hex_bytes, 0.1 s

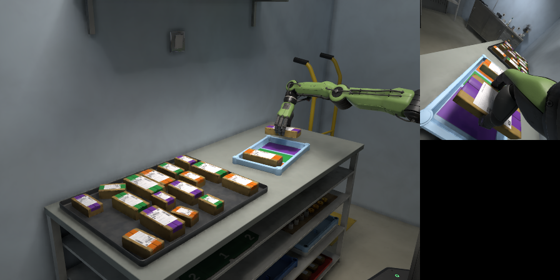R 383 577 1744, -4 100 0, -52 -2 -85, 64, tips 15 7 124, 21 86 125, 4 87 126, -13 87 122. Base. Camera 1438, 1 34 94, 100 -2 0

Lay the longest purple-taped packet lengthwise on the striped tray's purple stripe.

80B7FD8708008008007BB800800800800800800800800800800800800800800800
